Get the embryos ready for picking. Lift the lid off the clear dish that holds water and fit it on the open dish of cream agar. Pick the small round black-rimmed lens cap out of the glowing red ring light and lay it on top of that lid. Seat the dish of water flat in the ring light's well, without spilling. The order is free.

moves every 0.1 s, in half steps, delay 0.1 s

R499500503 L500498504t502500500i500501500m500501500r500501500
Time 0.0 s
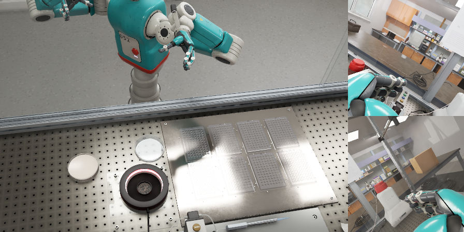C551 R440665483565504424424494435063t510492581i514569582m503570583r492570580l481569568e394699534 L507662433440512421421501561063t510508581i514431582m503430583r492430580l481431568e551694480

Lt500489501i500503501m500511500r500510500l500508504
Lt500479501i500513502m500520500r500518501l499511505
R500498504 L499500503t499482500i500515502m500518500r500517500
Li500512501m500512500
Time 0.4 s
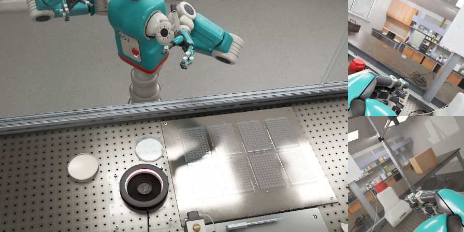C551 R440665483565504424424494435063t510492581i514569582m503570583r492570580l481569568e394699533 L507662433440512421421501561036t510491583i514442584m503447583r492446581l481441572e551693480

Li500509499
Li500507499
Li500505499r500501500
hold
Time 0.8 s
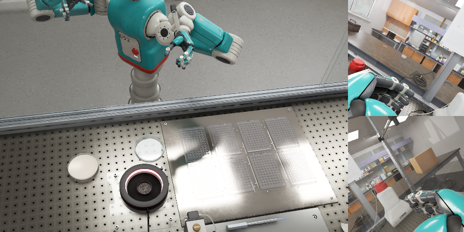C551 R440665483565504424424494435063t510492581i514569582m503570583r492570580l481569568e394699533 L507662432440512421421501561025t510487582i514452583m503453583r492450580l480442573e551693480

hold
hold
hold
L502498506
L501498509
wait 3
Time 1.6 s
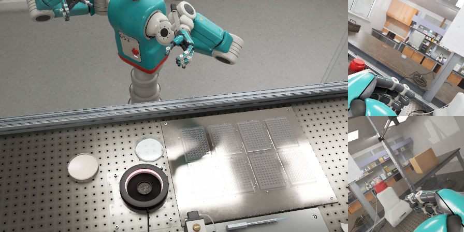C551 R440665483565504424424494435063t510492581i514569582m503570583r492570580l481569568e394699533 L507662433440512421421501561024t510487582i514453583m503453583r492450580l480442573e551693480

hold
L499502503501500497500
L498508501503502491500
L496516498505504482500
L494524494508506471500
L491532494511508462500
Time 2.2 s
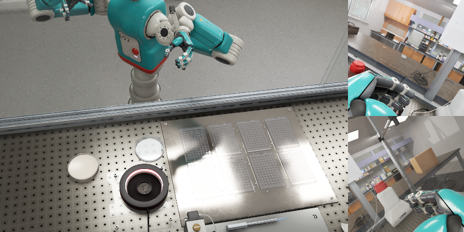C551 R440665483565504424424494435063t510492581i514569582m503570583r492570580l481569568e394699533 L507664433439518422422505562024t510487582i514453583m503453583r492450580l480442573e551694480

L488540493513510454500e499502498
L488550493515514445500e500504500
L487558494516520437500
L485564495518526429500
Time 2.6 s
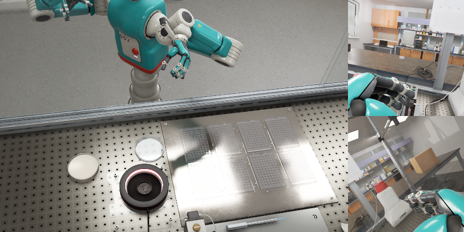C551 R440665483565504424424494435063t510492581i514569582m503570583r492570580l481569568e394699533 L504673430444544430432524569024t510487582i514453583m503453583r492450580l480442573e551696479

L483570496519530423500e496508491
L483576499521536418500e498504497
L483578506520544413500e495510492
L483580511518554410500e491516487
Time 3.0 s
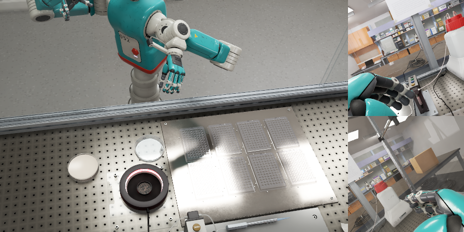C551 R440665483565504424424494435063t510492581i514569582m503570583r492570580l481569568e394699533 L501691429470582451474542587024t510487582i514453583m503453583r492450580l480442573e550699477

L484578513517560408500e491520487
L485576514517566408500
L486574519517574408500
L485570521515580409500
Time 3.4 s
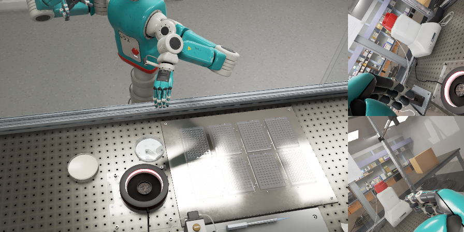C551 R440664483565504424424494435063t510492581i514569582m503570583r492570580l481569568e394699534 L498706431507594466532531590024t510487582i514453583m503453583r492450580l480442573e548703474

L485564521512586411500
L485558521509590415500
L487554520508592421500e491500489
L487550520509592425500e495482492
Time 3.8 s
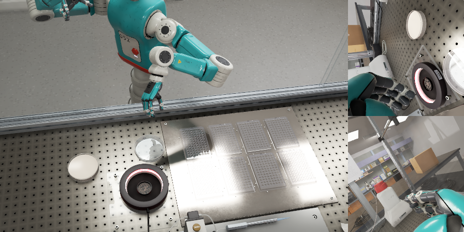C551 R440665483565504424424494435063t510492581i514569582m503570583r492570580l481569568e394699534 L496719435542580458584484553024t510487582i514453583m503453583r492450580l480442573e543708470

L487544520509592432500e491482489
L487542520509590437500e487488487
L488540518510588441500e486494485
L488534518508584447500e483496485
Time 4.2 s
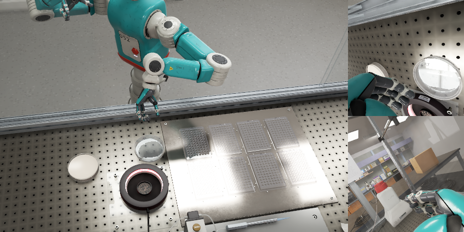C551 R440665483565504424424494435063t510492581i514569582m503570583r492570580l481569568e394699534 L493729438541561432579439493024t510487582i514453583m503453583r492450580l480442573e542705469

L490530518508578454500e485498488
L492528517509570459500e485500488
L494524516509562466500e486498490
L493520514508554471500e486496490
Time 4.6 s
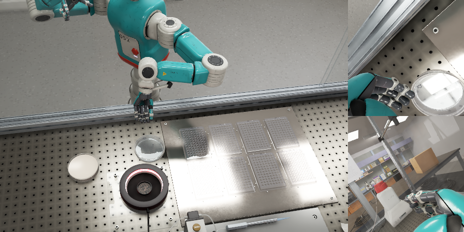C551 R440665483565504424424494435063t510492581i514569582m503570583r492570580l481569568e394699533 L490736441518555418537420454024t510487582i514453583m503453583r492450580l480442573e540704467

L494516513506546477500e490496492
L498512511505536482500e491498494
L499508510504526488500e492498495
L500506507502516492500
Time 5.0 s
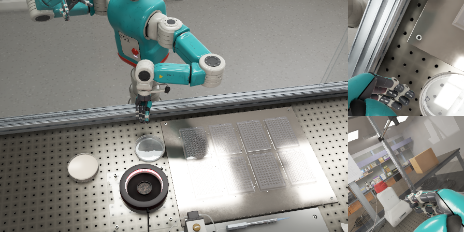C551 R440665483565504424424494435063t510492581i514569582m503570583r492570580l481569568e394699533 L489739443500558418504418442024t510487582i514453583m503453583r492450580l480442573e538704466

L499502506502508496500
L499500503
hold
hold
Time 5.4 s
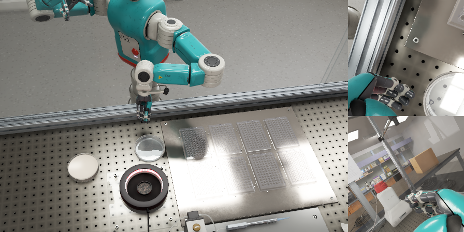C551 R440665483565504424424494435063t510492581i514569582m503570583r492570580l481569568e394699533 L488740443495559420497419441024t510487582i514453583m503453583r492450580l480442573e538703466

hold
hold
L506514498
L512532497502502499500
L517548494504502500500
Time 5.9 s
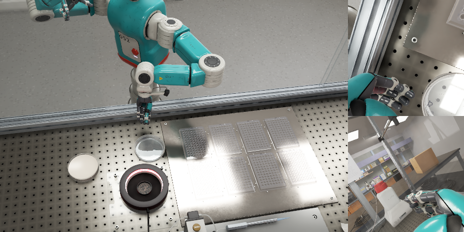C551 R440665483565504424424494435063t510492581i514569582m503570583r492570580l481569568e394699533 L489743443495559420497420441024t510487582i514453583m503453583r492450580l480442573e538704466

L520552490507502500500
L515544486507502500500
L508530483504502500500
L501514483
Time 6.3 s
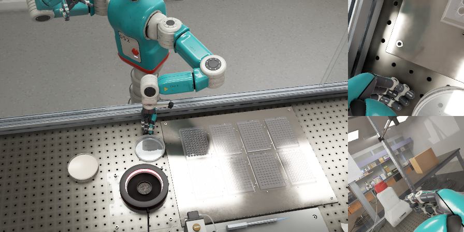C551 R440665483565504424424494435063t510492581i514569582m503570583r492570580l481569568e394699533 L492753440494563423496422437024t510487582i514453583m503453583r492450580l480442573e540706467

L500504486502500499500
L499500491m500498500
Lm500496500l499499499
Lm500494501l498497499
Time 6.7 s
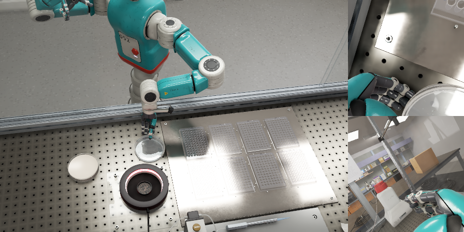C551 R440665483565504424424494435063t510492581i514569582m503570583r492570580l481569568e394699533 L492754437494564423495423436023t510487582i514453583m503455582r492450580l480442573e539707467

Lm500492501l499498499
Lm499491502
Lm499490502l500498499
Lm499489503l500499499
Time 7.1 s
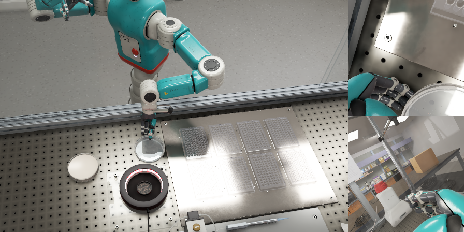C551 R440665483565504424424494435063t510492581i514569582m503570583r492570580l481569568e394699533 L492754437494564423495423436024t510487582i514453583m503454582r492450580l480442573e539707467

Lm499488503
hold
hold
Lm499490500
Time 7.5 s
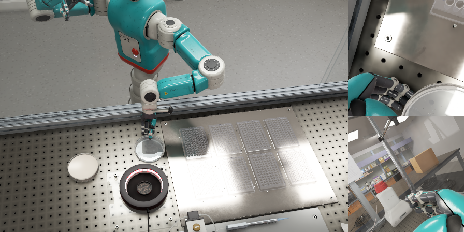C551 R440665483565504424424494435063t510492581i514569582m503570583r492570580l481569568e394699533 L492753437494564423495423436024t510487582i514453583m503453584r492450580l480443573e539707467

Lm500491499
L499496503m500492498
L500490504
L500484504m500493500
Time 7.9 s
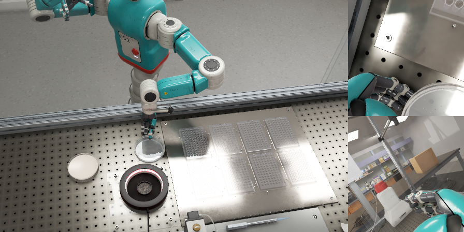C551 R440665483565504424424494435063t510492581i514569582m503570583r492570580l481569568e394699533 L492753437494564423495423436026t510487582i514453583m503449582r492450580l480443573e540706467

L500478504496500500500m500499501
L500476500m500505501
L500478496496500500500m500507500
L499484487m500505500l500499500
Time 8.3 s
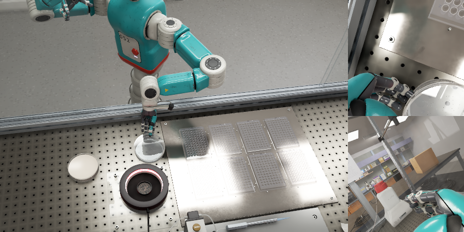C551 R440665483565504424424494435063t510492581i514569582m503570583r492570580l481569568e394699533 L492749437494563422495422438026t510487582i514453583m503449583r492450580l480443573e540706467

L498490482497500499500
L499494479
L498498482l500501500
L499498487l500501500
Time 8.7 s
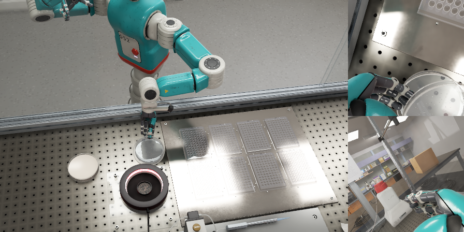C551 R440665483565504424424494435063t510492581i514569582m503570583r492570580l481569568e394699533 L492747432494561421495421439024t510487582i514453583m503453583r492450580l480442573e539705466

L500498488l500502500
L499498491l501503500
Ll501504500
Ll501505500
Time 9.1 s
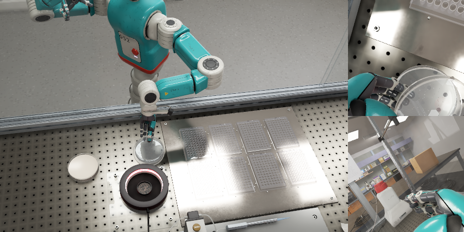C551 R440665483565504424424494435063t510492581i514569582m503570583r492570580l481569568e394699533 L492747430494562421495421439024t510487582i514453583m503453583r492450580l481445573e538705466

hold
Lt500499500i500501499m500501500
Lt500489500i500507499m500507500
Lt501480497i500507500
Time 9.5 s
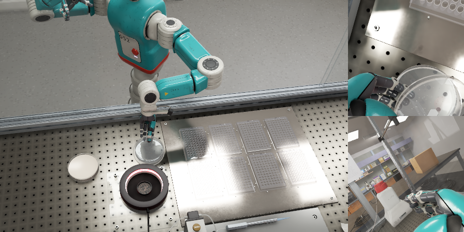C551 R440665483565504424424494435063t510492581i514569582m503570583r492570580l481569568e394699533 L492747430494561421495421439023t510486582i514454583m503453583r492450580l481449573e538705465

hold
hold
Lt502492498
Lt503488496i500504499
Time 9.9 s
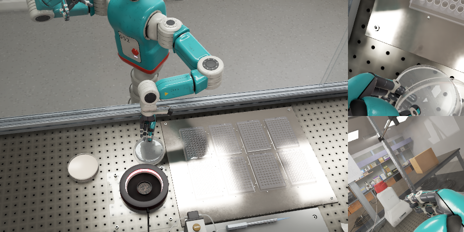C551 R440665483565504424424494435063t510492581i514569582m503570583r492570580l481569568e394699533 L492747430494561421495421439002t510471581i514458583m503460583r492450580l481449573e538705465

Lt504485494i500506498
Lt504483491i499508497
Lt504482489i499509496
Lt504482487m500502499
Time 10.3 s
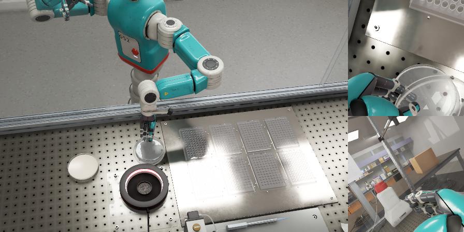C551 R440665483565504424424494435063t510492581i514569582m503570583r492570580l481569568e394699533 L492747430494561421495421439000t511468580i514457583m503459583r492450580l481449573e538705465

Lt504482486m500503499
hold
hold
L502494506497500502500
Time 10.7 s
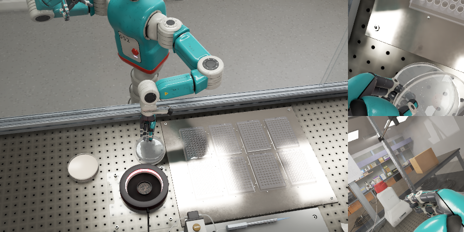C551 R440665483565504424424494435063t510492581i514569582m503570583r492570580l481569568e394699533 L492747430494561421495421439000t512466578i514457582m503459583r492450580l481449573e538705466

L501486509494500502500
L500482512491500501500
L499480510488500500500t498502502m500502499
L499480510487502501500t497504504m500503499
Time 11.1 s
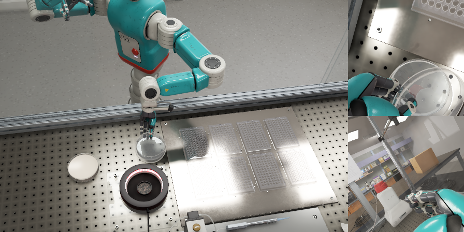C551 R440665483565504424424494435063t510492581i514569582m503570583r492570580l481569568e394699533 L492744431493556417496417444000t513466578i514458582m502459583r492450580l481449573e539705467

L498480508487504501500t496505504m500504499
L498480508484504501500t496501501m501504499
L497480507484504501500t498495497
L494478506484508501500t501494497i500502499
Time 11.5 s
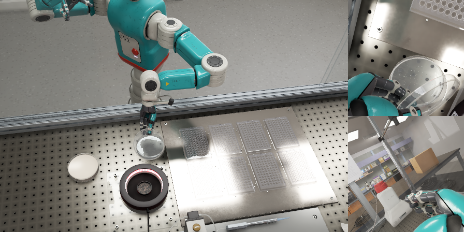C551 R440665483565504424424494435063t510492581i514569582m503570583r492570580l481569568e394699533 L491740432490547412495412454000t509472582i513464580m503461582r492450580l481449573e541705468

L493476504485510503500
L492478503487510501500
L492484503489508502500
L495492503
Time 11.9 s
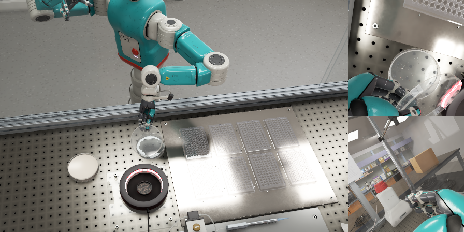C551 R440665483565504424424494435063t510492581i514569582m503570583r492570580l481569568e394699533 L490736432484538409494408463000t509471581i513463580m503461582r492450580l481449573e542704468

hold
hold
hold
L482498495498506501500
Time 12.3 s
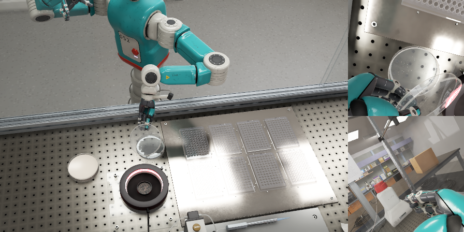C551 R440665483565504424424494435063t510492581i514569582m503570583r492570580l481569568e394699533 L489735432483537409494407463000t509471581i513463580m503461582r492450580l481449573e542704469

L462498486497512502500
L443500478496516505500
L429502472494520506500
L420502468494524509500e443494468
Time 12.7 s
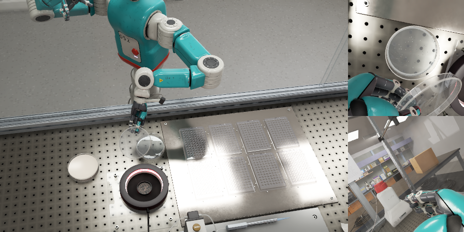C551 R440665483565504424424494435063t510492581i514569582m503570583r492570580l481569568e394699533 L480736428474535410493406466000t509471581i513463580m503461582r492450580l481449573e537704465

L416504466494526509500e441496471
L415506464494526509500
L416510466495526508500
L420512468494524506500
